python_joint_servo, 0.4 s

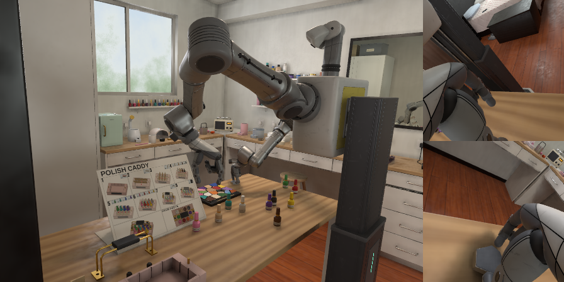R joints 62 38 -106 91 26 -70 131, 651 -190 12, 2 -1 -100, 85 -53 3, 26, tips 15 21 122, 17 80 124, 7 47 80, -11 43 72. L joints 49 113 -73 138 128 -72 -117, 248 435 263, -2 -2 -100, 76 65 -2, 33, tips 13 -17 134, 17 -85 136, 7 -47 80, -11 -43 71. Torso joints 849. Base. Camera -408 1081 579, 70 -69 -19, -70 -71 3
right.servo_j([1.080, 0.665, -1.850, 1.591, 0.450, -1.222, 2.278])
right.gripper.move(0.026)
right.move_thumb(0.015, 0.021, 0.122)
right.move_index(0.017, 0.080, 0.124)
right.move_middle(0.007, 0.047, 0.080)
right.move_ring(-0.011, 0.043, 0.072)
left.servo_j([0.850, 1.973, -1.270, 2.411, 2.236, -1.255, -2.034])
left.gripper.move(0.033)
left.move_thumb(0.013, -0.017, 0.134)
left.move_index(0.017, -0.085, 0.136)
left.move_middle(0.007, -0.047, 0.080)
left.move_ring(-0.011, -0.043, 0.071)
torso.move(0.849)
base.move(0.000, 0.000, 0.000)

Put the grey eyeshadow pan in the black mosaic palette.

right.gripper.move(0.014)
right.move_thumb(0.016, 0.028, 0.122)
right.move_index(0.018, 0.072, 0.123)
right.move_middle(0.007, 0.047, 0.081)
right.move_ring(-0.011, 0.043, 0.071)
left.servo_j([0.850, 1.974, -1.270, 2.411, 2.237, -1.255, -2.035])
left.gripper.move(0.034)
left.move_middle(0.007, -0.047, 0.081)
